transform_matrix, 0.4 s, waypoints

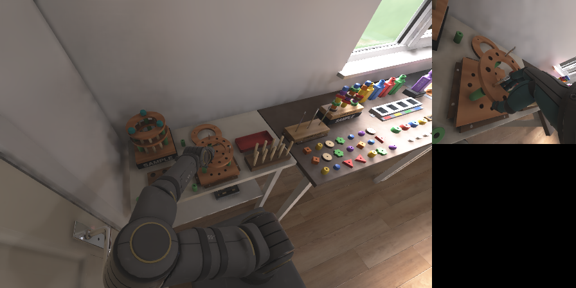R 423 19 120, 1 -3 -100, 76 -65 3, 30, tips 12 18 104, 20 60 105, 5 61 105. Base. Camera 12 133 744, 61 -22 -76, -34 -94 0
matrix: 0.655 0.755 0.008 0.423 0.755 -0.655 -0.033 0.019 -0.020 0.028 -0.999 0.120; gripper: 0.030; thumb: 0.012 0.018 0.104; index: 0.020 0.060 0.105; middle: 0.005 0.061 0.105
base: 0.000 0.000 0.000

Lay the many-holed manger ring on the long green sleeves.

matrix: 0.656 0.755 0.010 0.423 0.755 -0.655 -0.033 0.018 -0.019 0.029 -0.999 0.100; gripper: 0.015; thumb: 0.013 0.034 0.101; index: 0.019 0.052 0.103; middle: 0.005 0.053 0.103
